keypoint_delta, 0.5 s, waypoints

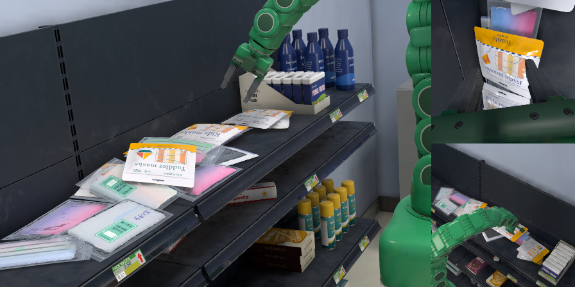R 17 382 1837, -53 83 19, 79 56 -25, 63. Camera 521, -3 27 96, 99 10 0

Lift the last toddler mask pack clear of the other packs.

R429498328491501450497500482
